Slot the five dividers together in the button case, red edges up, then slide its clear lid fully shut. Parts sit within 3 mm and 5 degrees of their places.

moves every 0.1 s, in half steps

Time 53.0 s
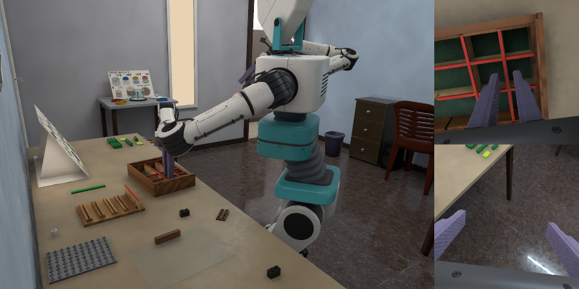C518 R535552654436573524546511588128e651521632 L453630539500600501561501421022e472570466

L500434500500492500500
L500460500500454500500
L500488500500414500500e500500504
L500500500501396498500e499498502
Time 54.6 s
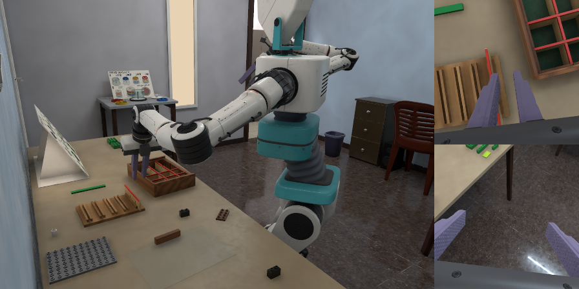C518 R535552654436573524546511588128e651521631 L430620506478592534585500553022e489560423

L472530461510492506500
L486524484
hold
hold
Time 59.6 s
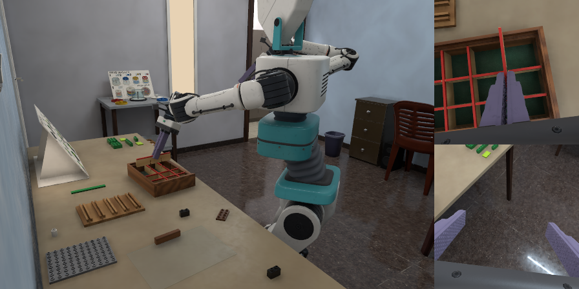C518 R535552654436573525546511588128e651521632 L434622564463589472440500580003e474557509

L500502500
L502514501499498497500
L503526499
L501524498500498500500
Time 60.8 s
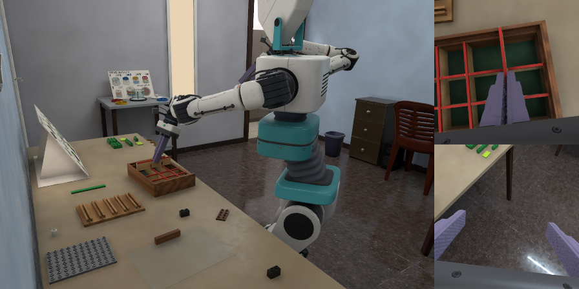C518 R535552654436573525546511588128e651521631 L434627564464589471439501579003e476559511

L504502498
L503500495
L503500495
L501506498
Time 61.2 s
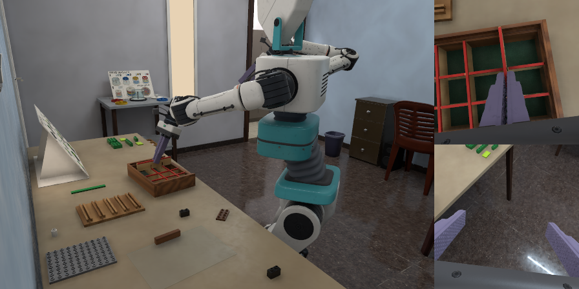C518 R535552654436573524546511588128e651521632 L435628564464589473439499579003e475560509

L497510501
L497508501
hold
hold
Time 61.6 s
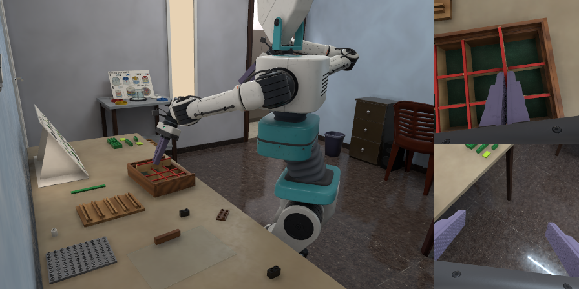C518 R535552654436573524546511588128e651521632 L434629564465589472438500579003e476560510

L500514500
L500528500
L500534500
L500530500500500500519
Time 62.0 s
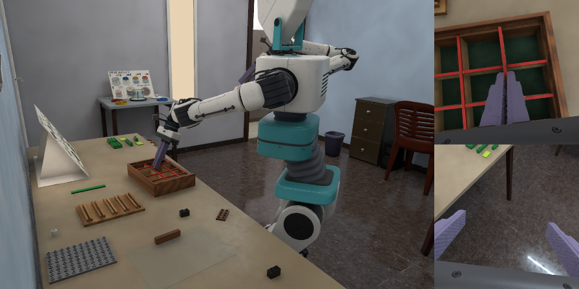C518 R535552654436573524546511588128e651521632 L434635564465589472438501579003e477562511

L500518500
hold
hold
hold
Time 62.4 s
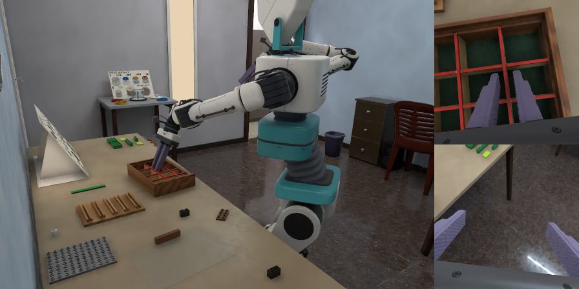C518 R535552654436573524546511588128e651521632 L434636564465589472438501579022e478563511

hold
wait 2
L500476500
L500448500
L500424500
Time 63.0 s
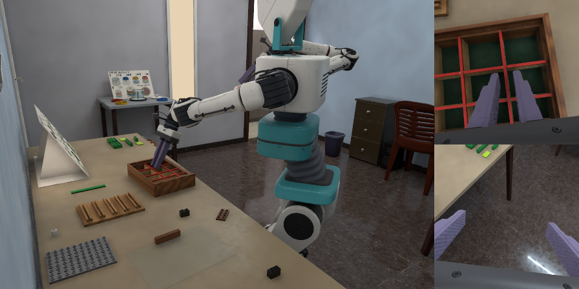C518 R535552654436573524546511588128e651521632 L434631564464589472438500579022e476561511

L500416500
L499424502
L500444500
L499470497
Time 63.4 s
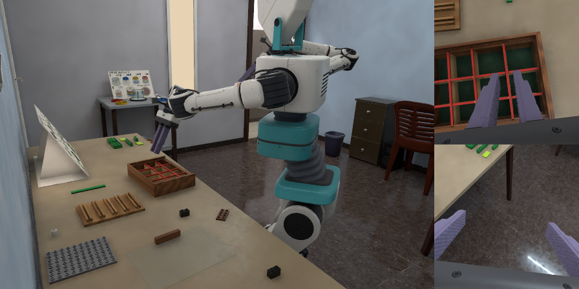C518 R535552654436573524546511588128e651521632 L434615564464589472439500579022e473554509

hold
L500500500
hold
B498500501
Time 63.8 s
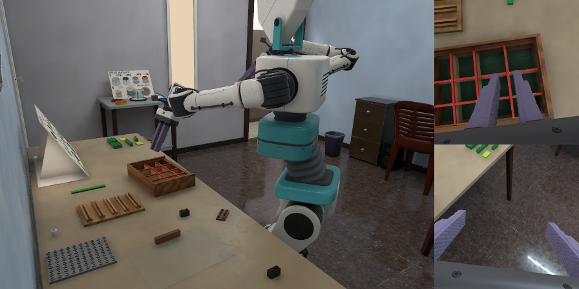C518 R535552654436573525546511588128e651521632 L434614564465589472438501579022e473553509

B490500511
B476499527
R502498497 L500498496 B461498543
B451498553
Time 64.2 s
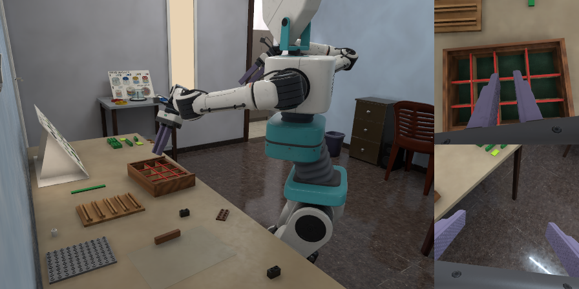C518 R534552647435573520540511591128e651521633 L440614550467589469433501574022e484553498

R501498498 B449498555
B456498548
B468499535
B485500517
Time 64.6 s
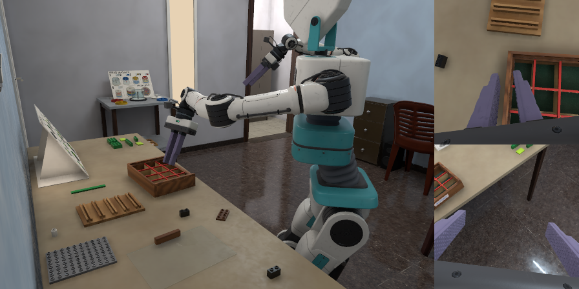C518 R536551633433573510526511596128e653521637 L457613523471589465423500564022e506553478

R499502502 L498502503
hold
hold
hold
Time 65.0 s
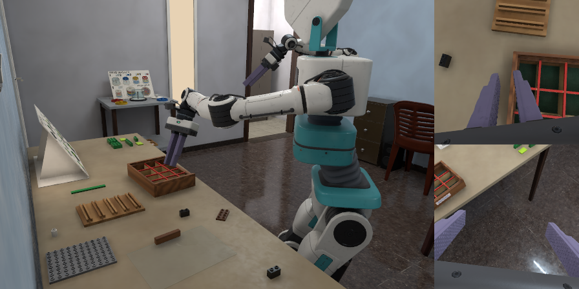C518 R535552632433573510526511596128e653521636 L457614522472589465422501563022e507553478

hold
hold
L503494476499502502500
L505490447498504503503
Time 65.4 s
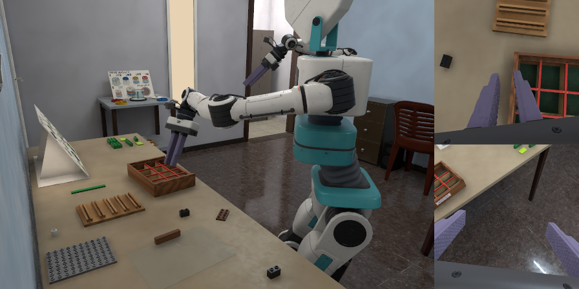C518 R536552632433573510526511596128e653521636 L457614522472589465423500563022e507553475

L508492420498506503500e484484408
L510498405496508502505e489472394
L511500399496510502500
L512500397496508502507
